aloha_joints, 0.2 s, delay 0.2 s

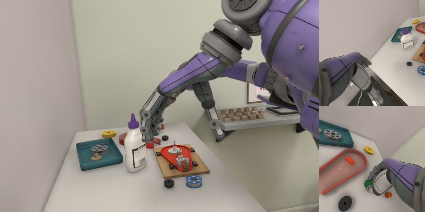R joints 138 65 -109 118 -123 77 -95, 534 -291 919, 0 0 -100, 89 -45 0, 15, tips 15 31 124, 23 63 125, 6 61 125, -10 41 66. L joints -42 105 111 118 91 -89 32, 458 285 1108, 0 0 -100, -98 20 0, 96, tips 15 12 123, 21 -106 124, 4 -106 125, -13 -107 122. Torso joints 349. Base. Camera 491 721 1261, 1 -97 -23, -100 0 -5
[-0.741, 1.826, 1.946, 2.052, 1.590, -1.554, 0.561, 1.00, 0.015, 0.012, 0.123, 0.021, -0.106, 0.124, 0.004, -0.106, 0.125, -0.013, -0.107, 0.122, 2.413, 1.135, -1.905, 2.059, -2.149, 1.348, -1.663, 0.16, 0.015, 0.031, 0.124, 0.023, 0.063, 0.125, 0.006, 0.061, 0.125, -0.010, 0.041, 0.066, 0.349, 0.000, 0.000, 0.000]

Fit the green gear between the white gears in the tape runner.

[-0.741, 1.826, 1.946, 2.052, 1.590, -1.554, 0.561, 1.00, 0.015, 0.012, 0.123, 0.021, -0.106, 0.124, 0.004, -0.106, 0.125, -0.013, -0.107, 0.122, 2.413, 1.135, -1.905, 2.059, -2.149, 1.349, -1.663, 0.04, 0.014, 0.036, 0.124, 0.023, 0.056, 0.125, 0.006, 0.053, 0.125, -0.010, 0.041, 0.066, 0.349, 0.000, 0.000, 0.000]
